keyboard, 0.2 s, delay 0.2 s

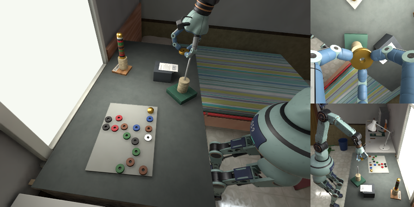R 133 289 554, -18 98 6, -16 -9 98, 35, tips 0 -27 133, 22 12 133, -21 12 132. Base. Camera 573, 4 74 67, 100 -5 0

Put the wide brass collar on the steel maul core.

> d13 w14 e1 x15
